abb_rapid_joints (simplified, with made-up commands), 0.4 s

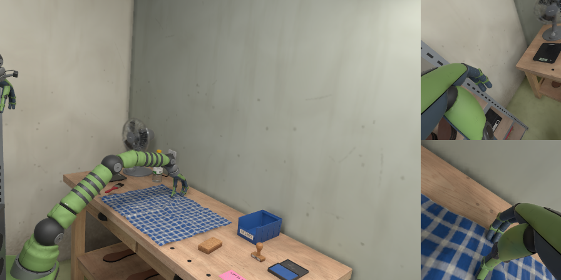R joints 31 32 -28 55 -2 46 8, 546 -843 17, -3 6 -100, 52 -85 -6, 57, tips 15 5 146, 23 77 144, 6 77 144. L joints -89 28 -60 34 -12 109 24, 361 20 508, 0 0 -100, -100 0 0, 118, tips 15 27 141, 23 -110 144, 6 -110 144. Torso joints 216. Camera -1447 -578 816, 95 -21 -21, -19 -98 10
T_ROB_R: MoveAbsJ [30.8,31.9,-27.5,55.5,-2.0,46.1,7.8], v10, fine, tool0;
T_ROB_R: g_MoveTo 56.8;
T_ROB_R: Set_thumb [15.2,5.1,145.6];
T_ROB_R: Set_index [23.1,77.1,143.6];
T_ROB_R: Set_middle [5.8,76.8,143.8];
T_ROB_L: MoveAbsJ [-89.4,27.6,-60.4,34.3,-12.4,109.0,23.7], v10, fine, tool0;
T_ROB_L: g_MoveTo 118.1;
T_ROB_L: Set_thumb [15.1,27.5,140.9];
T_ROB_L: Set_index [23.1,-110.2,143.8];
T_ROB_L: Set_middle [6.1,-110.3,143.7];
Set_torso [216.1];

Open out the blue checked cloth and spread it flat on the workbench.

T_ROB_R: MoveAbsJ [30.3,31.3,-27.7,52.4,-2.3,50.4,7.8], v40, fine, tool0;
T_ROB_R: g_MoveTo 58.9;
T_ROB_R: Set_thumb [15.3,4.5,145.5];
T_ROB_R: Set_index [23.3,79.6,143.8];
T_ROB_R: Set_middle [5.6,77.6,144.6];
